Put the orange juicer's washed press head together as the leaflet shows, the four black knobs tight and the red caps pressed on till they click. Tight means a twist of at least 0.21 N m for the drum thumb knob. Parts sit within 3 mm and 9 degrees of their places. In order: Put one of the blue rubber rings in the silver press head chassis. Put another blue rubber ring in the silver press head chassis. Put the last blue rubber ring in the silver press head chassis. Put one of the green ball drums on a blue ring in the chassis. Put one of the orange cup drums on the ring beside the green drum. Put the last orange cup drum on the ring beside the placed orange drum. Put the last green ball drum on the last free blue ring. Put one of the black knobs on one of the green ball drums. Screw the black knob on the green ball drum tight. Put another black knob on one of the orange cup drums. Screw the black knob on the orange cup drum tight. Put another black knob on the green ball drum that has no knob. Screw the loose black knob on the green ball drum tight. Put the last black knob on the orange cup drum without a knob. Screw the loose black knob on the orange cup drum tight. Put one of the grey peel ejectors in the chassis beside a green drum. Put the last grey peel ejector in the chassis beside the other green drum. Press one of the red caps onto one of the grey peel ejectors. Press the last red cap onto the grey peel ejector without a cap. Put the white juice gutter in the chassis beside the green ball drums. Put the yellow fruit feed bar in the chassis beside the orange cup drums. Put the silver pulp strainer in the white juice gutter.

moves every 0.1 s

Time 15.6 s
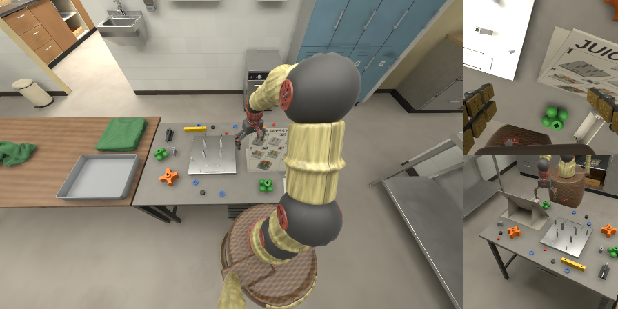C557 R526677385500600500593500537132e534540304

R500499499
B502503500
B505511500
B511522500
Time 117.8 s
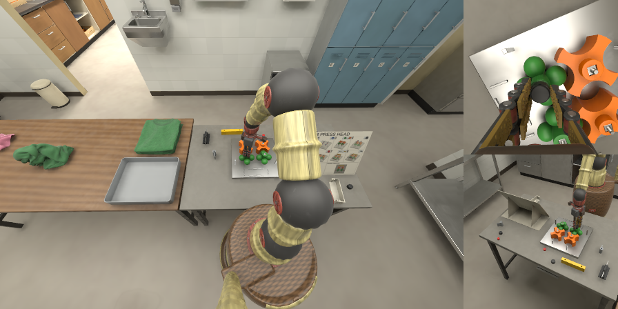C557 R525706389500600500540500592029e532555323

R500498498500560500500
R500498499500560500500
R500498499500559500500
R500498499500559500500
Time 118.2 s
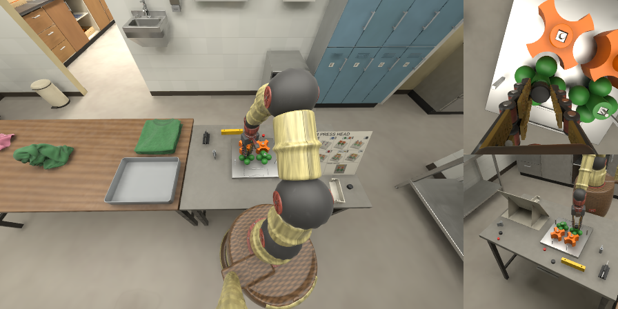C557 R526706389500600500595500532029e532555323

R500498499500560500500
R500498499500560500500
R500498499500560500500
R500498499500560500500
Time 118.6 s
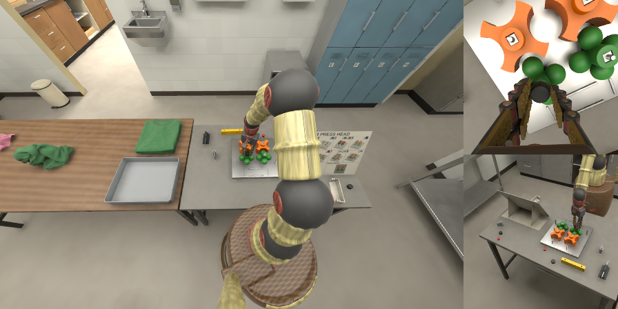C557 R526706389500600500587500451029e532555323

R500498499500560500500
R500497500500560500500
R500497500500560500500
R500497500500560500500
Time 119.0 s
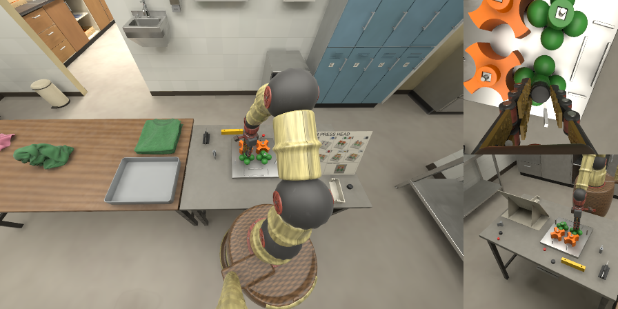C557 R526706389500600500531500405029e532555323

R500497500500560500500
R500497500500560500500
R501497500500556500514
R501497500500536500512
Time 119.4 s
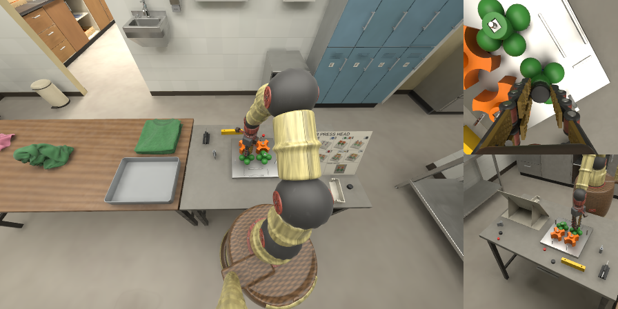C557 R525706389500600500443500418029e532555323

R501497500500515500500
hold
hold
hold
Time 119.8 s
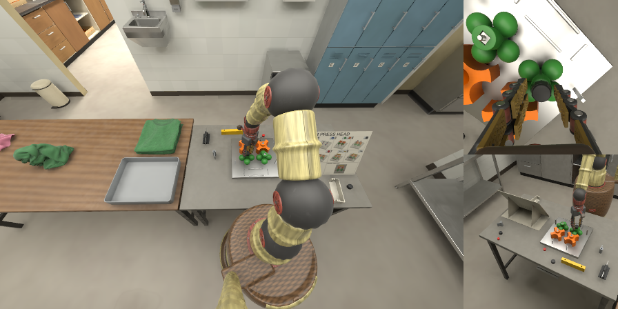C557 R525705390500600500432500426042e532555323

R500499498500496500500
R500499498500477500500
R500499498500455500500
R500499499500442500500
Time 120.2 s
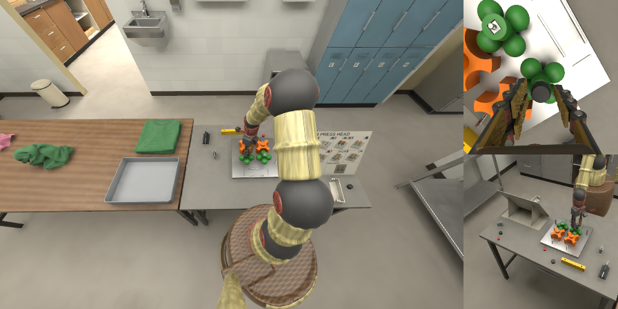C557 R525706390500600500458500409042e532555323

R500498499500440500500
R500498499500440500500
R501498499500441500500
R501499499500441501500
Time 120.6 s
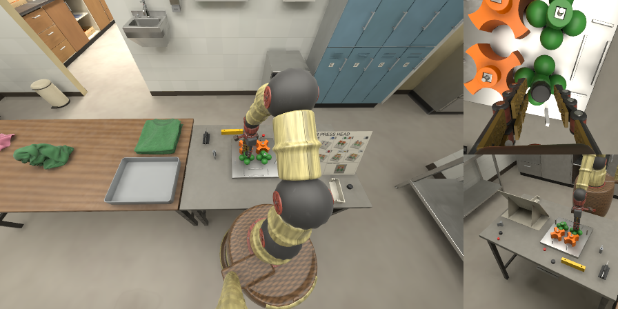C557 R525706390500600500530500404042e532555323

R501499499500440501500
R500499499500440500500
R500498499501440500500
R500498499501440500500
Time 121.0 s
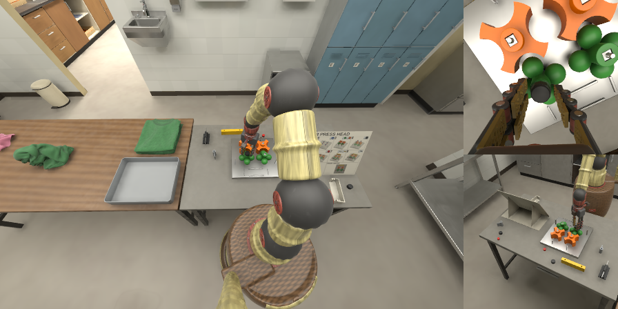C557 R525706390500600500595500468042e532555323

R501498499500440500500
R500499499500440500500
R500499500500441500500
R500499499500441500500
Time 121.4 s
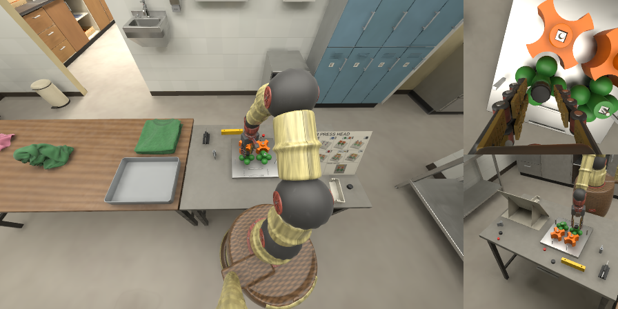C557 R525706390500600500587500549042e532555323

R500498499501440500500
R500498499501440500500
R501498499500440500500
R501498499500440500500
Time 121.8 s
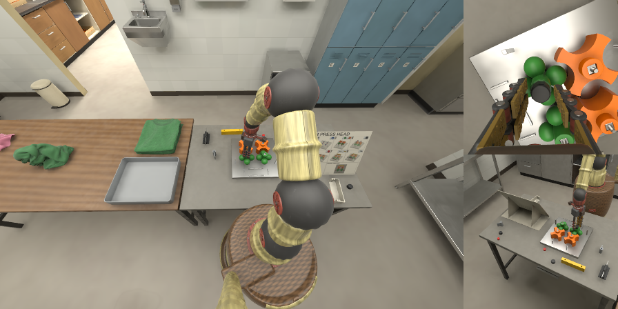C557 R525706390500600500522500597042e532555323

R500499499500441500500
R500499499500441500500
R500498499500440500479
R500498499501440501500
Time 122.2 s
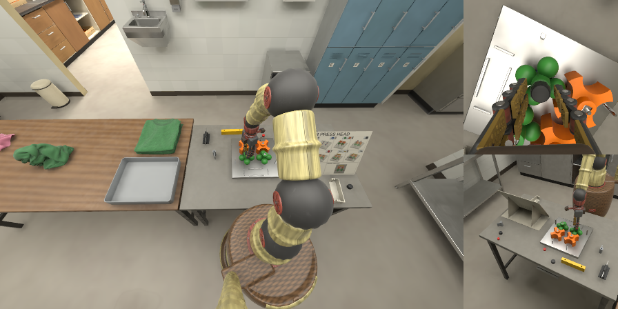C557 R525706390500600500443501582042e532555323

R500498499501444501500
R501499498500464500500
R501498499500485500500
R500499499
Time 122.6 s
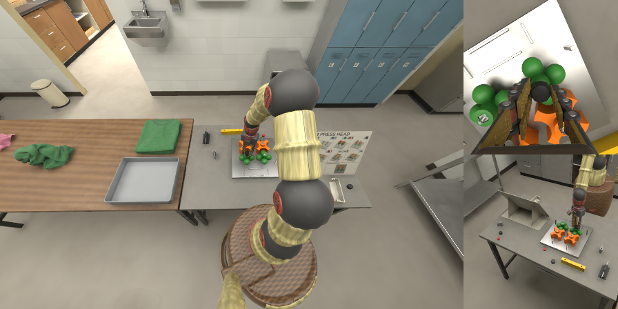C557 R526706390500600500409500541030e532555323

hold
hold
hold
hold
R501499499500523499500
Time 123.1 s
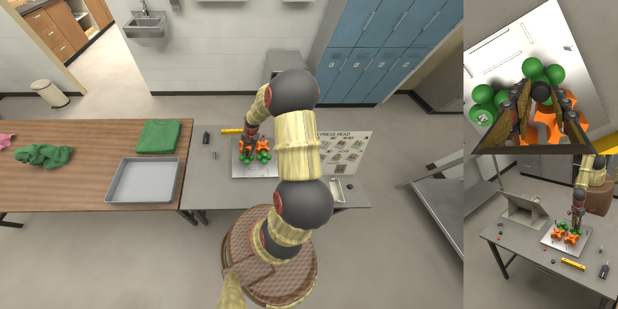C557 R525706390499600500409500541030e532555323

R501499499500546499500
R501499499500559500500
R501499499500560500500
R501499499500560500500
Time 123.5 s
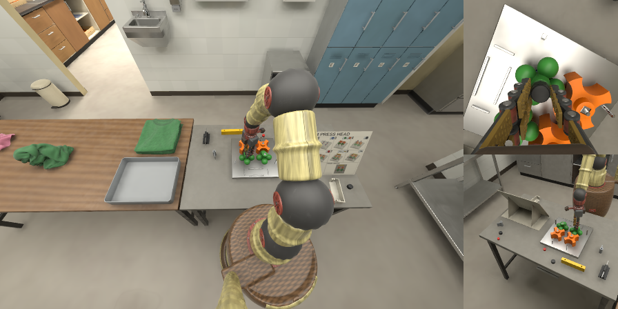C557 R526706390500600500449500586030e532555323

R501499499500560500500
R501498499500560500500
R500498499500560500500
R500498499500560501500
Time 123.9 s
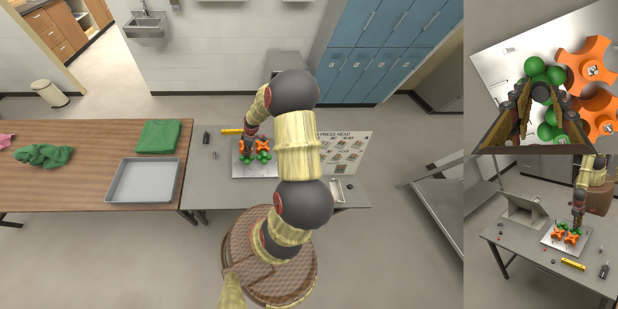C557 R526706390500600500530500595030e532555323

R500498499500560501500
R500498499500560500500
R500498499499560500500
R500498499500560501500
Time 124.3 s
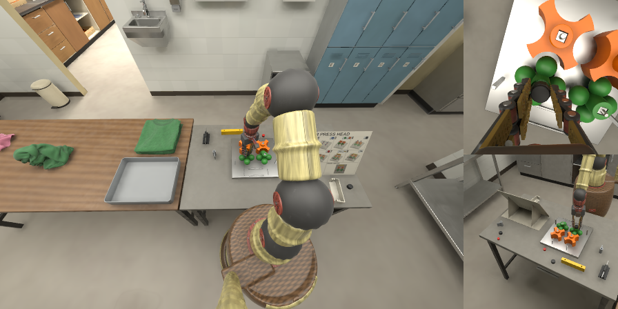C557 R525706390500600500591500541030e532555323

R500498499500560501500
R500498499500560500500
R500498499500560500500
R500498499500560500500
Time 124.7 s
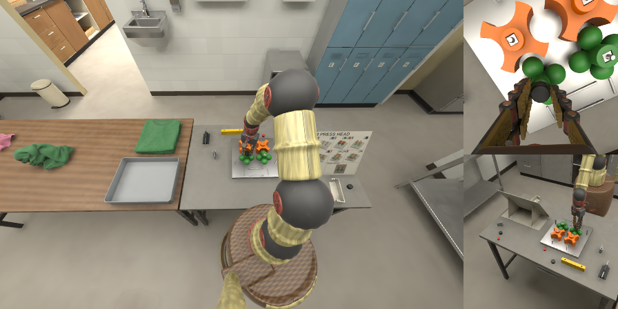C557 R525706389500600500587500450030e532555323

R500498499500559500500
R500498499500559500500
R500498499500560500500
R500498499500560500500
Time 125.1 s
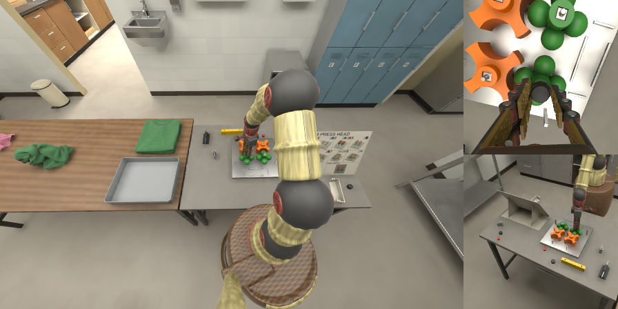C557 R526706389500600500532500405029e532555323

R500498500500560500500
R500498500500560500500
R500498500500556500515
R500498500500537500512
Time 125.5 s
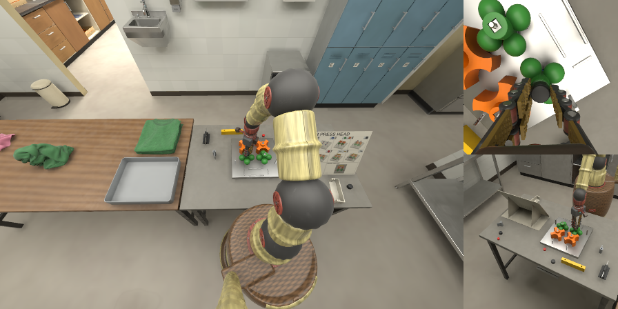C557 R525706390500600500451500413029e532555323

hold
hold
hold
hold
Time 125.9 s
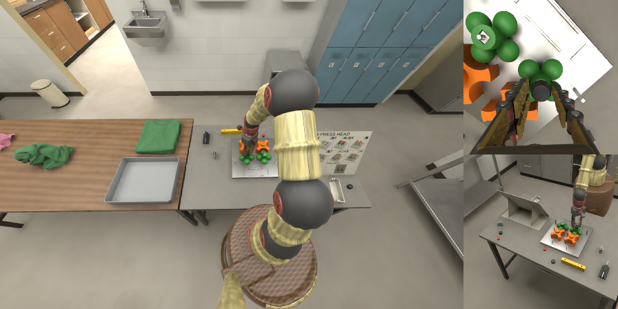C557 R525706390500600500433500426040e532555323

hold
hold
R501498498500496500500
R501498499500477500500
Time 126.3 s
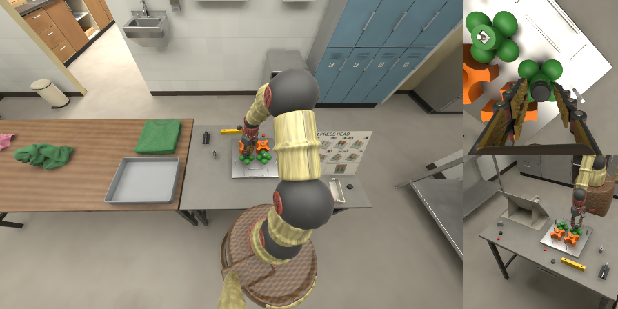C557 R525706390500600500433500426042e532555323

R500498499500456500500
R500499499500443500500
R500499499500440500500
R500499499500440500500
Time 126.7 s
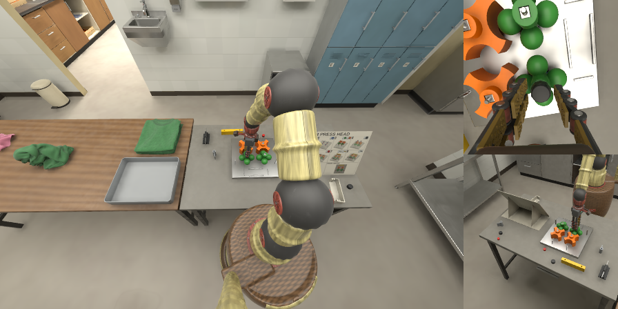C557 R525706390500600500498500400042e532555323

R500498499500440500500
R501498499500440500500
R501498499500440500500
R500499499500441500500
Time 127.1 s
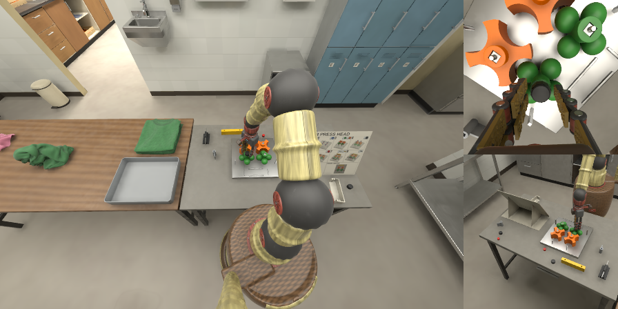C557 R526706390500600500573500432042e532555323

R500499499500441501500
R500499499500440501500
R501498499501440500500
R501498499501440500500
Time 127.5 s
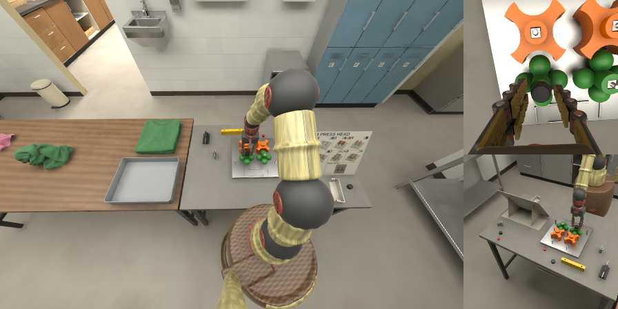C557 R525706390500600500600500498042e532555323

R500498499500440500500
R500498499500440500500
R500499499500441500500
R500499499501441500500
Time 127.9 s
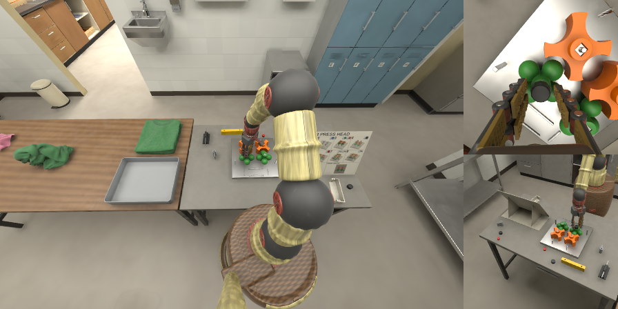C557 R525706389500600500560500580042e532555323

R500499499501440500500
R500498499500440500500
R501498499500440500500
R501498499500440500500
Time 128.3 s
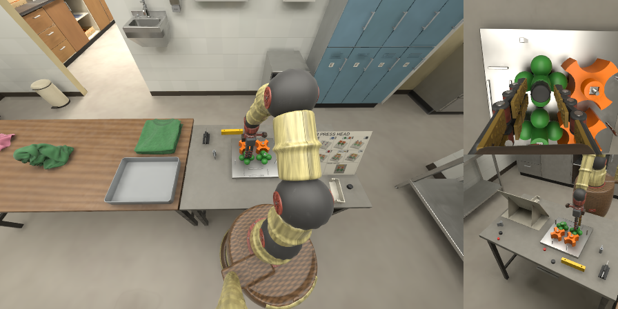C557 R525706390500600500491500600042e532555323

R500499499501441500479
R500499499501441500500
R500498499500444500500
R500498499500463500500
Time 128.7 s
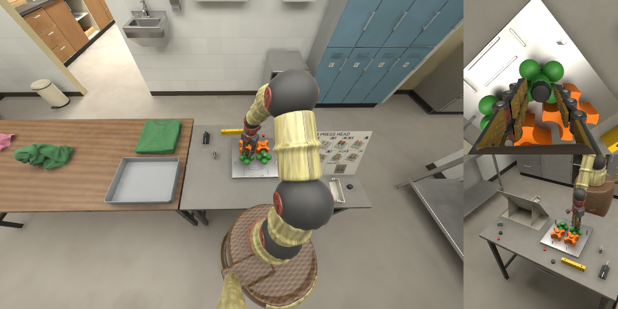C557 R526706390500600500420500561042e532555323

hold
hold
R501498499500500500500
hold
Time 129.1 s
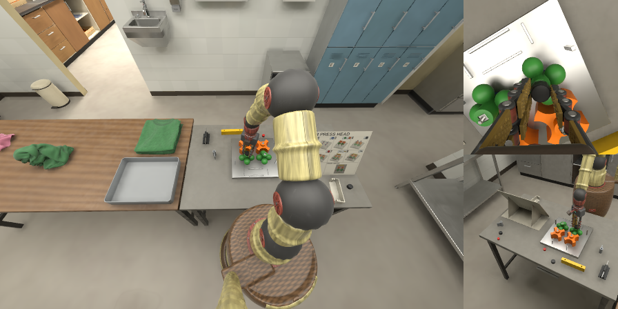C557 R525706390500600500409500541030e532555323

hold
hold
R500498499500523500500
R500498499500547500500
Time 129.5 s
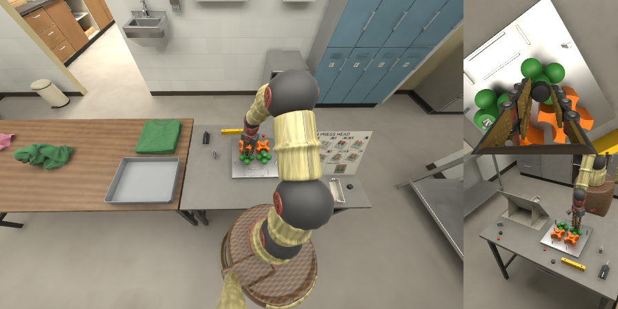C557 R525706389500600500419500558029e532555323

R500498499500559500500
R500498499500560500500
R500498499500560500500
R500498499500560500500
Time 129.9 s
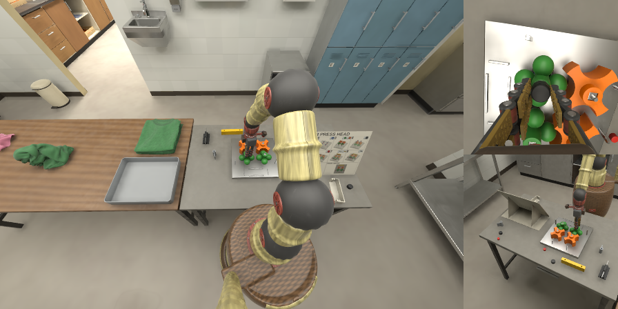C557 R525706389500600500489500599029e532555323

R500498499500560500500
R500498499500560500500
R500498499500559500500
R500498499500559500500
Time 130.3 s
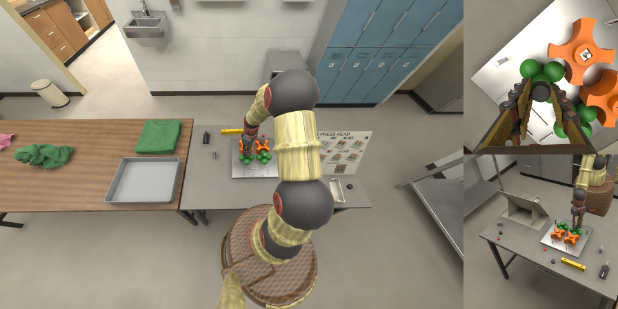C557 R525706389500600500566500575029e532555323

R500498499500560500500
R500498499500560500500
R500498499500560500500
R500498499500560500500
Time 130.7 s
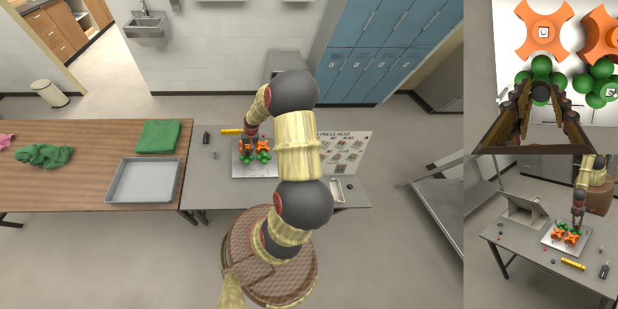C557 R525706389500600500599500511029e532555323

R500498499500560500500
R500498499500560500500
R501498499500560501500
R501498499500560501500
